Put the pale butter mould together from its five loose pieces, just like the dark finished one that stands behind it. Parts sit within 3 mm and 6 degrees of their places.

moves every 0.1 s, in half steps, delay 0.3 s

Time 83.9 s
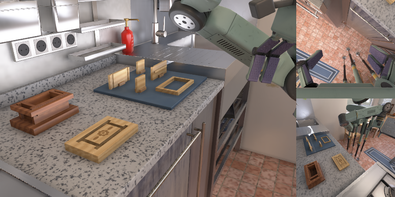C523 R551539342483599503495496600120e528510418

hold
B500502499
B500507497
B501514493
B501521490
B501526488
B501531485
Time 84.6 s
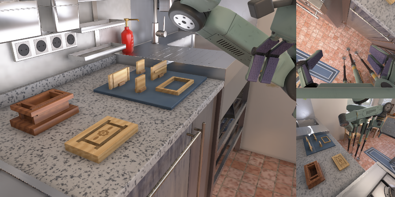C523 R549539340483599503496497600120e527510417

B502535483
B502537482
B502539481
B502539480
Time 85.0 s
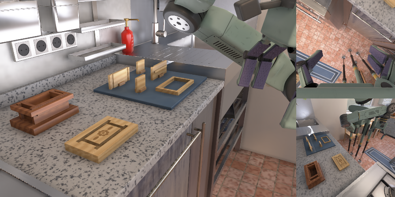C523 R541539333483599503501497600120e523510410

B503539481
B502536483
B502534484
B501529485
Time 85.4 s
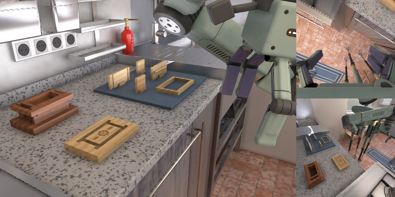C523 R531539324484599505506496600120e517510403

B501523488
B501517491
B501511495
hold
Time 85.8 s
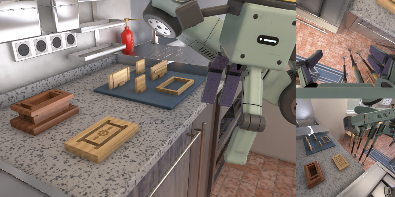C523 R522539318484599505511496599120e512510397

hold
hold
R494502519500504500460 B500501500
R486506541500510503460
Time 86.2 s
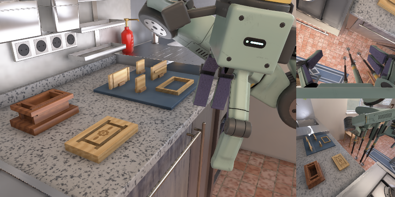C523 R520539317484599505512496599120e510510396

R476510571500520506460
R469512595501530508460e520516588
R465514612502536510460e529520598
R462514615505538510460e545512601
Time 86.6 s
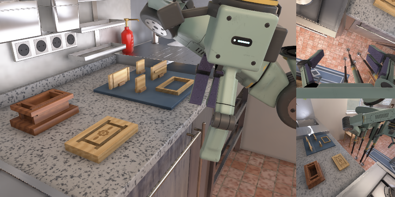C523 R517540325482598507520497598107e512512404

R461514619507540511460e561502602
R463514621507538511462e570500596
R462514622507540511500e575504590
R461514619508540509500e589490578
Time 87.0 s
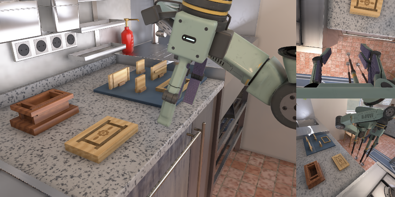C523 R509543351478596514547498588071e521515427

R461514619509540508500e593482566
R463514621509538508500
R462516622509540508500e580490542
R461514619509540508500e576482531
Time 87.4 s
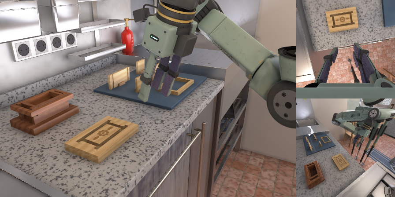C523 R501547377477594526571498570043e540514445

R461512619512540508500
R461514619512538508500
R462516622510540506500
R463514621512540505500
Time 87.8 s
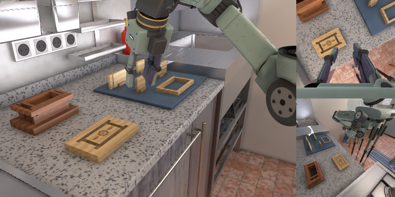C523 R493550404482591539589498546043e555512452

R461514619513538503500
R460514621513540503500e497508503
R461514619513540503500e487510500
R463514618513538503500e479510497
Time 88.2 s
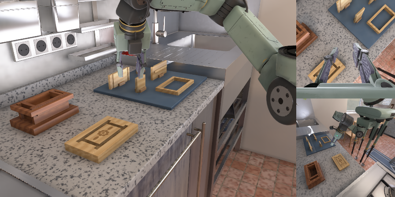C523 R484554434495586551599498513043e560513455

R461514619514538502500
R461516617513538500500
R461518617514538499500
R461518617514538499500
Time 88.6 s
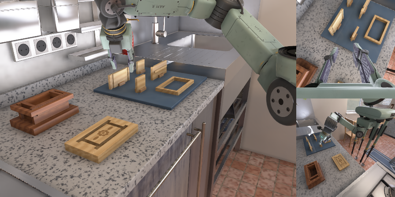C523 R477556458509582557599499486043e556516455

R465520606511536499500
R468522593510530498500
R474526567510520498500
R485524537506510500500
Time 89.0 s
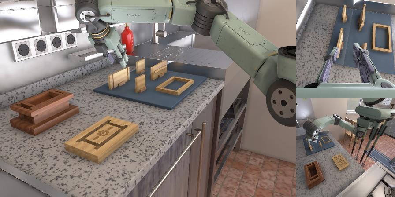C523 R470561483528577558591499458043e543521451

R491512513504502501500
R496504502
hold
hold
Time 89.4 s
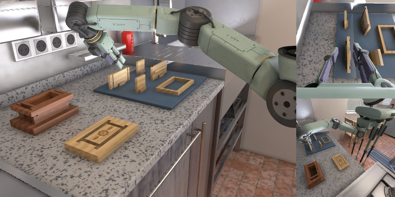C523 R466565493535574557586500449043e535526448

R504514498
R511530496
R513544498
R507550498
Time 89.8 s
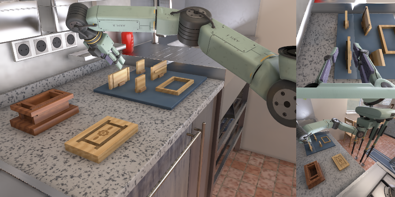C523 R467566493534574558586500449043e536527449

R503544500
R500530500
R500514500
hold
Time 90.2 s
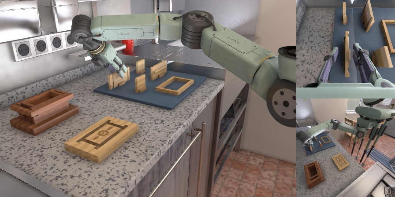C523 R469576492534574558586500449043e538530452

hold
R500500500500500500460
R500500500500500500460
R500500500500500500460
R500500500500500500460
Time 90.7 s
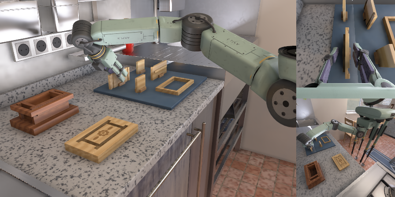C523 R469578493534574558586500449043e538531452

hold
hold
hold
hold
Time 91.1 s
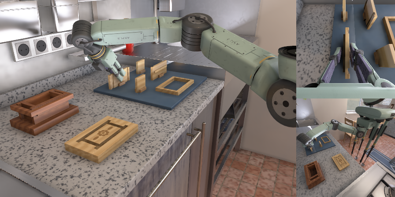C523 R469578493534574558586500449016e538531452

hold
hold
R498482499
R498462499499496502500
R500442500499480502500
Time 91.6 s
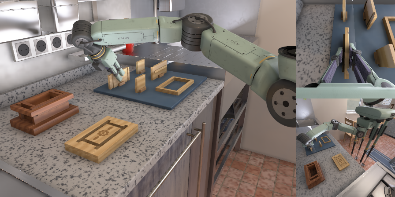C523 R469578493534574558586500449015e538531452

R500434500500462500500
R500438484500450500500
R500452466500446500500
R502466449500444500500
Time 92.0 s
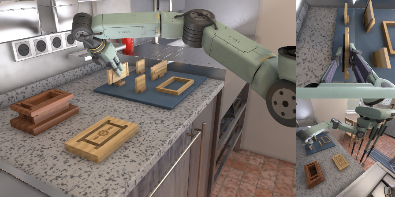C523 R468569492527574561591500459015e544524453

R505480439500444500500e570496526
R505488436500444500500e567520533
R505494436498444499500e563524530
R505496433498442499500e553538530
